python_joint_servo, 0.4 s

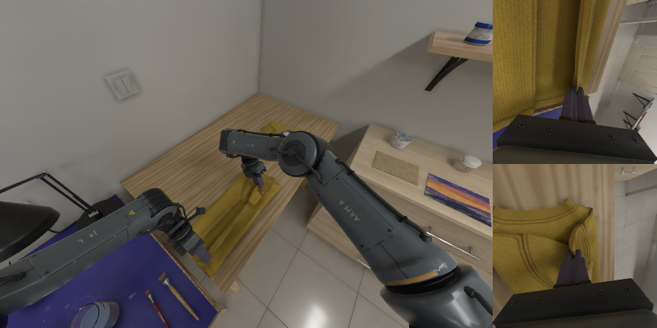R joints 97 8 -146 47 -82 48 5, 551 -296 41, -39 -16 -91, -84 -34 42, 4. L joints 95 13 -119 84 -60 44 -85, 400 23 34, -55 -22 -81, -75 -30 59, 3. Torso joints 321. Base. Head -30 50. Camera 227 -38 671, 56 -32 -77, -50 -87 0
right.servo_j([1.700, 0.142, -2.540, 0.812, -1.435, 0.832, 0.081])
right.gripper.move(0.004)
left.servo_j([1.667, 0.219, -2.071, 1.461, -1.055, 0.775, -1.491])
left.gripper.move(0.003)
torso.move(0.321)
base.move(0.000, 0.000, 0.000)
head.move(-0.524, 0.871)

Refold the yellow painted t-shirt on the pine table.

right.servo_j([1.734, 0.202, -2.492, 0.920, -1.362, 0.764, 0.173])
left.servo_j([1.638, 0.185, -2.117, 1.345, -1.066, 0.932, -1.580])
torso.move(0.323)
